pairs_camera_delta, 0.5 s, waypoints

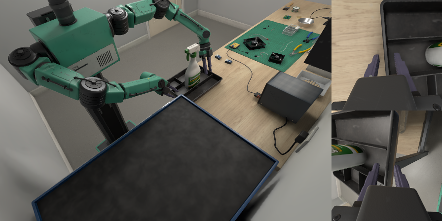R 51 -98 1014, 58 21 78, -54 82 18, 30. L 273 -251 1128, 23 88 42, -76 43 -48, 30. Camera 752, -9 -64 -76

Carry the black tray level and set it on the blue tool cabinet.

R: position x=+0 y=+0 z=+0 grip=-30 | L: position x=+0 y=+0 z=+0 rotation rx=+0.0 ry=-0.1 rz=+0.1 grip=-30
